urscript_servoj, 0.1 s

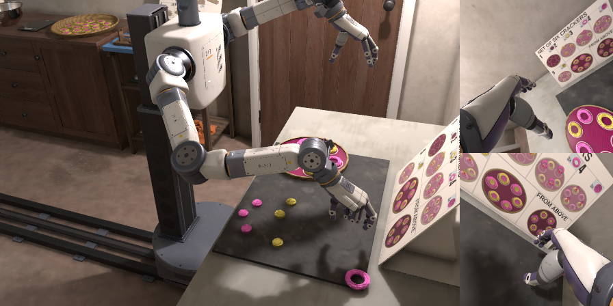R joints 53 48 -40 74 52 -66 15, 685 -403 71, 0 0 -100, 100 -2 0, 71, tips 15 4 125, 24 89 125, 6 90 125, -10 40 66, -21 39 60. L joints 113 14 -85 82 76 -90 68, 599 -15 356, 0 0 -100, -100 0 0, 96, tips 15 12 123, 21 -106 124, 4 -106 125, -13 -107 122, -28 -104 102. Torso joints 641. Base. Camera 781 -1353 894, -35 76 -54, 92 38 -6
servoj([0.9231, 0.8326, -0.6933, 1.2939, 0.9066, -1.1485, 0.2550]) # right
rq_move(67) # right
set_thumb([0.015, 0.004, 0.125]) # right
set_index([0.024, 0.089, 0.125]) # right
set_middle([0.006, 0.090, 0.125]) # right
set_ring([-0.010, 0.040, 0.066]) # right
set_little([-0.021, 0.039, 0.060]) # right
servoj([1.9645, 0.2435, -1.4805, 1.4316, 1.3243, -1.5649, 1.1791]) # left
rq_move(0) # left
set_thumb([0.015, 0.012, 0.123]) # left
set_index([0.021, -0.106, 0.124]) # left
set_middle([0.004, -0.106, 0.125]) # left
set_ring([-0.013, -0.107, 0.122]) # left
set_little([-0.028, -0.104, 0.102]) # left
set_torso([0.641])
set_base([0.000, 0.000, 0.0000])

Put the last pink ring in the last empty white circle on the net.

servoj([0.9682, 0.8030, -0.6854, 1.1197, 0.8370, -1.1200, 0.2923]) # right
rq_move(66) # right
set_thumb([0.015, 0.003, 0.124]) # right
set_index([0.024, 0.090, 0.125]) # right
